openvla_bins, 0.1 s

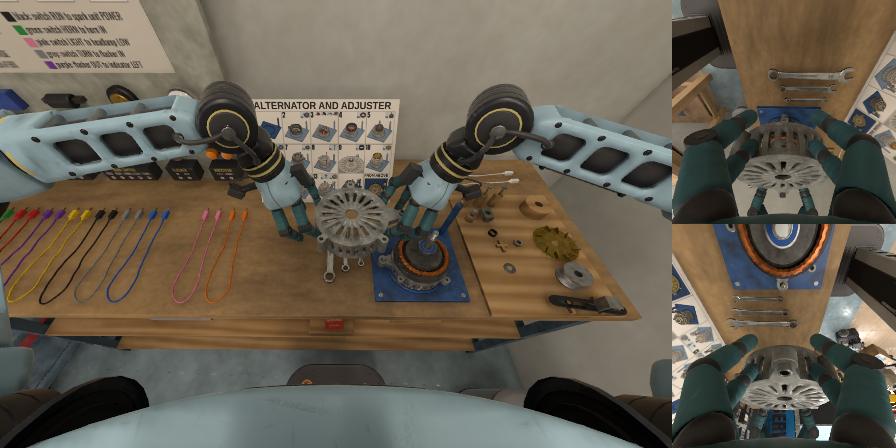R 114 -11 453, -38 53 76, 0 82 -58, 54, tips 19 -35 131, 19 35 131, -19 37 131, -19 -37 131. L -54 -11 454, 35 54 76, 0 -81 58, 55, tips 19 35 132, 19 -36 131, -19 -37 131, -19 36 131. Base. Head 0 54. Camera 578, 0 -58 -82

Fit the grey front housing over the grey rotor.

143 128 128 128 129 129 123 128 128 128 128 128 128 128 128 128 128 128 128 143 128 128 128 128 128 125 128 128 128 128 128 128 128 129 128 128 128 128 128 128 128 128 128
